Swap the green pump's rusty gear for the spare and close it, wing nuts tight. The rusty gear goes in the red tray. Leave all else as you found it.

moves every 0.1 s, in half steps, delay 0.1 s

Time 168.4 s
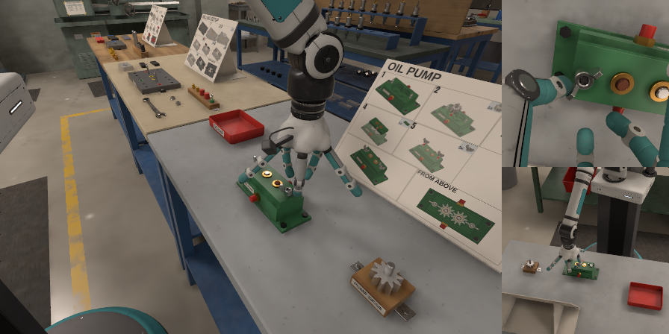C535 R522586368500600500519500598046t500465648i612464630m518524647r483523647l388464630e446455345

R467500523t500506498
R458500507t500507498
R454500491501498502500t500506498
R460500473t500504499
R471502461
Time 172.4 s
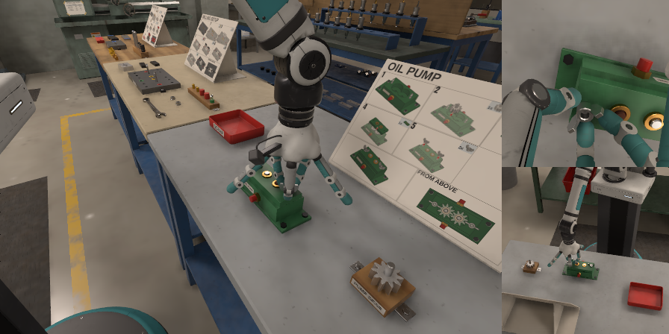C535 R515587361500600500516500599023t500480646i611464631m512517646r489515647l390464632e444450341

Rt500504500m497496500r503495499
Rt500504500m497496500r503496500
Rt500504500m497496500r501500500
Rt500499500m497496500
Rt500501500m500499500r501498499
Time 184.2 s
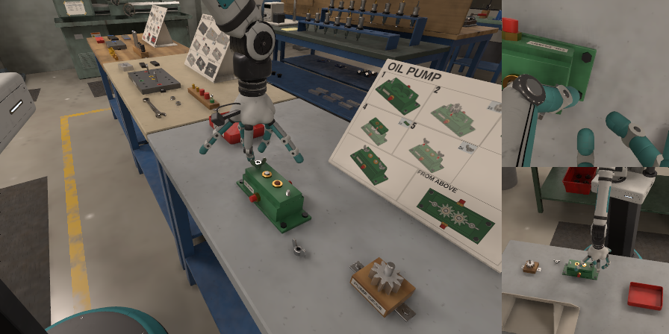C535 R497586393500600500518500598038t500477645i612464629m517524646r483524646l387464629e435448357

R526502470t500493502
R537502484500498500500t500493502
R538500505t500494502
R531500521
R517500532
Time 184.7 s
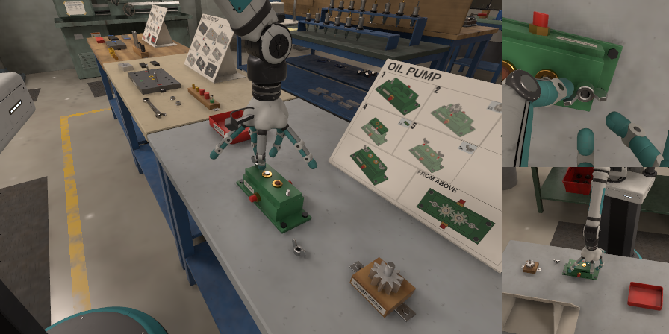C535 R505586390500600500518500598045t500467648i612464629m517524646r483524646l387464629e438450355

R503500536
R485500533t500504499
R470500523500498500500t500506498
R458500507t500507498
R454500491t500506498
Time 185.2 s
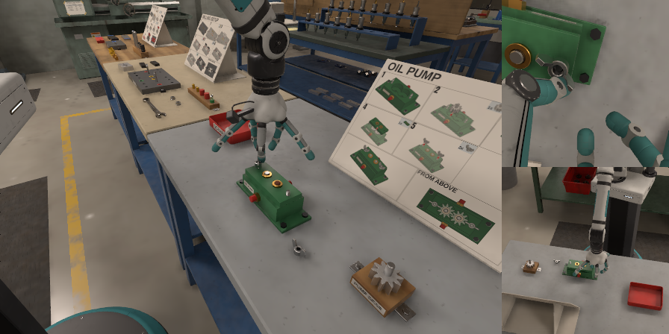C535 R504586398500600500516500599045t500467648i612464629m517524646r483524646l387464629e438452359

R460500473t500505498
R469502461
R492502456500500500500t500497501
R509502457t500495502
R523502469t500494502
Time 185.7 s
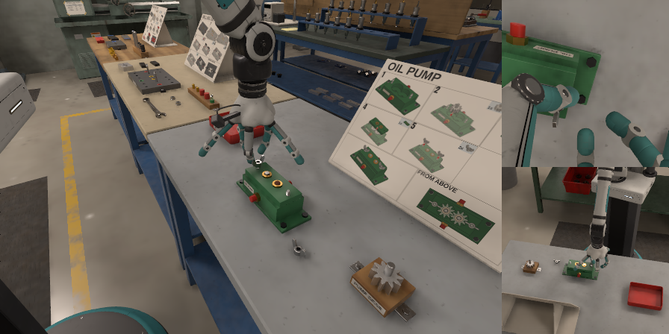C535 R498586392500600500516500599039t500476644i612464629m517524646r483524646l387464629e435448356

R534502483t500494502
R536500501500498500500t500494502
R530500510t500497501m499499500r501499500
R511500498t500500501m497497500r502496500
R493500481t500501499
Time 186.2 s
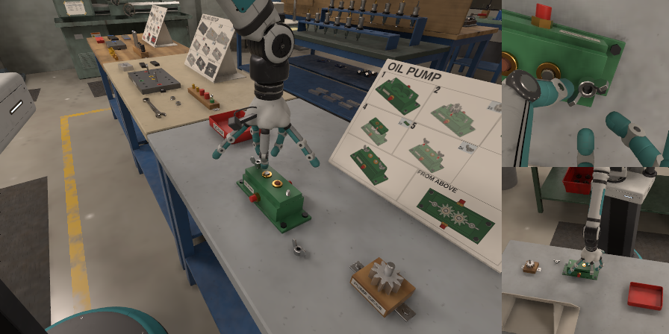C535 R506586391500600499515501599044t500469647i612464629m517523646r483524646l387464629e438451355

R474500474t500503499m500499500r500499500
R465504477t500507498i499500502m498497499r502497499l502500502
R474502485t500504500i501500500m499499500r501499500l500499500
Rt500504500
Rt500502499i499500501m498498499r502498499l501500500
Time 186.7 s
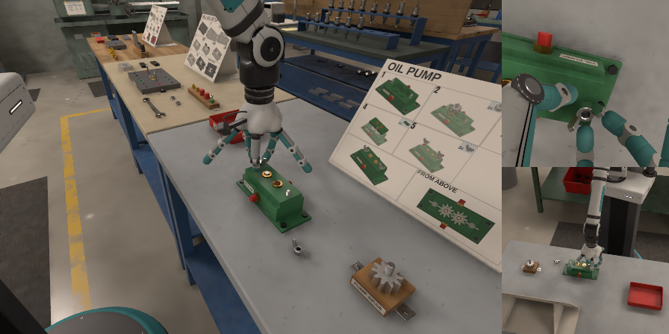C535 R501587386500600500515500599034t500475646i613463629m514520646r485520646l388463630e437448354

Rt500500501i499500500m500500501r501500500l499500500
Rt500501500m500499500r501499500
Rt500499501r500500501
Rt500503500m498497500r502497500
Rt500504500m497496500r502496500
R499502498t500505500r503496500
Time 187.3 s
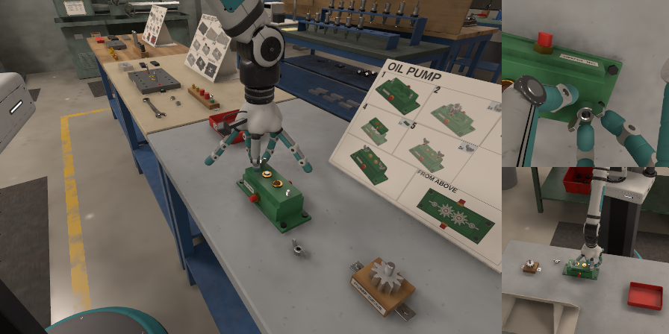C535 R501587386500600500515500599032t500476646i609465633m514519646r486519647l388463629e437448354

Rt500505500m497496500r503496500
Rt500504500m497496500r503496500
Rt500505500m497496500r503496500
Rt500505500m497496500r503496500
Rt500505500m497496500r503496500
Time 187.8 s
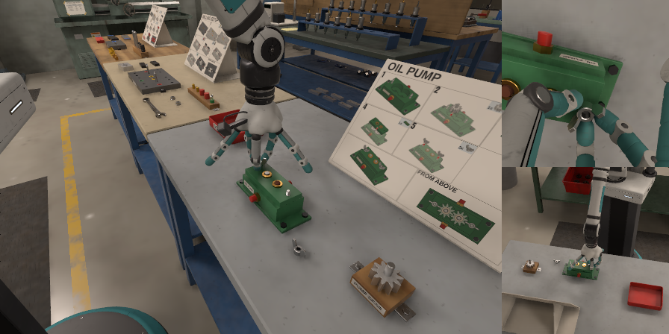C535 R501587386500600499515500599017t500483646i608465633m510513647r490513647l388463629e437448354

Rt500499500m499499500
Rt500504497i504499497m497497497r502497497l501501501
R498500497t500508495i501500499m495494495r504494495l504502504
Rt500512494i497501502m494492494r505492494l506502505
Ri494502505l506502505
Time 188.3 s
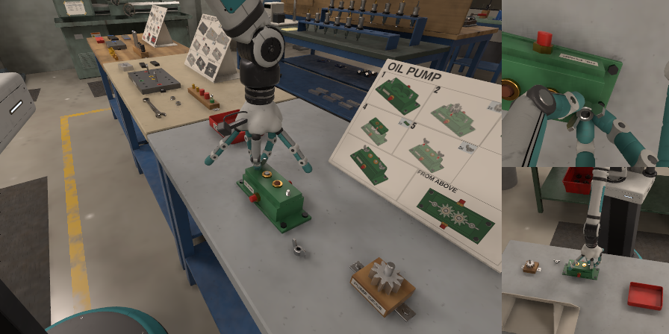C535 R501587386500600500515500599013t500485646i610464632m508512647r492511646l388464630e437448354

Rt500510495i494502505l506502505
Rt500506497i494502505m497494497r504496497l506502505
Ri494502504l506502504
Ri494502504l506502504
R498500497500496500500i495502503m497493496l507502504
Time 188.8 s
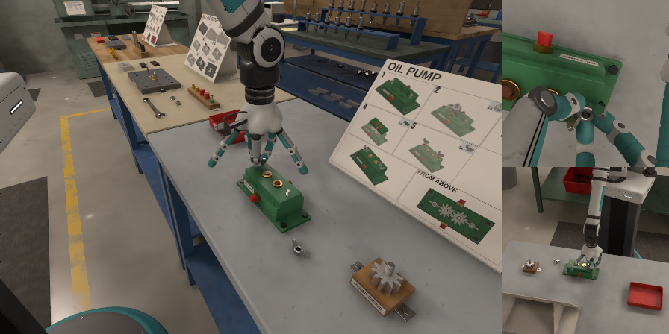C535 R501587386500600500515500599012t500486646i602467638m508512647r492511646l397467637e437448354

R496498498500478500500i494502503l507502504
R496494498500460500500i495502503l507502504
R498484497500462500500t500507496i495502503r504495497l506502503
R497476499502476499500t500508495i495501502m496492495r504494496l505502503
R488470512502508499500t500509495l504501502
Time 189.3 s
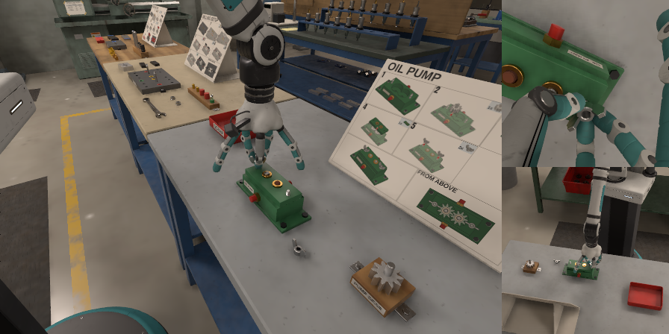C535 R501585386500600499494501600012t500486646i594470643m508512647r492511646l407470643e436447353

R476472526500536500500
R473480536500550500500t500509495i499501501m496492495r505494496
R472492538501554502500t500510494m495491495
R472496538501556502500
R471498537500556500500
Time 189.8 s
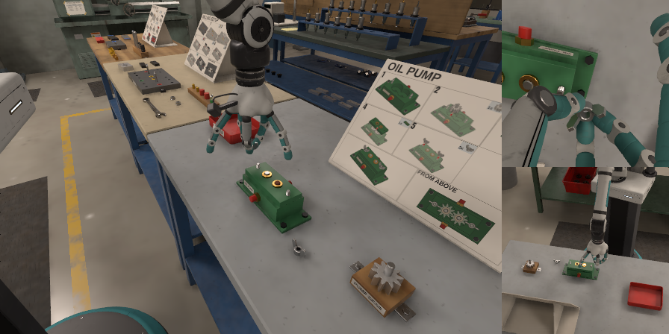C535 R496580393500600500522500597012t500486646i590471645m508511646r492511646l410471645e431444355

R471498537500554500500i499500500
R471500537500554500500
R471502537500554500500
R471504537503554501500
R471510537503556501500
